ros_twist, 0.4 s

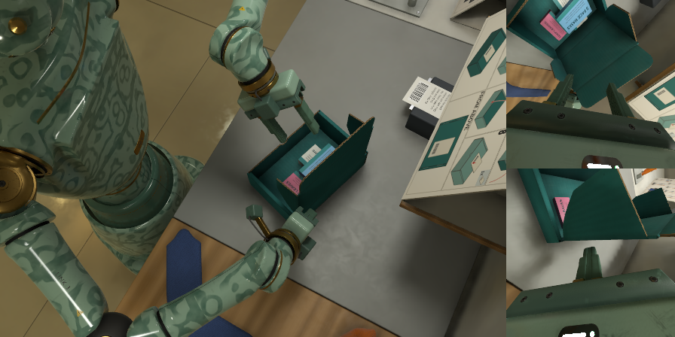R 580 -106 133, 25 71 -66, 39 55 74, 0. L 533 10 283, 54 -26 -80, 84 17 51, 61. Base. Camera 636 -414 1161, -18 35 -92, 97 23 -10

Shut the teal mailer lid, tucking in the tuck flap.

right_twist: {linear: {x: -0.001, y: -0.001, z: -0.007}, angular: {x: 0.00, y: 0.00, z: 0.00}}
right_gripper: {position: 0.000}
left_twist: {linear: {x: 0.021, y: -0.055, z: 0.024}, angular: {x: 0.25, y: -0.31, z: -0.59}}
left_gripper: {position: 0.061}
cmd_vel: {linear: {x: 0.000, y: 0.000}, angular: {z: 0.000}}
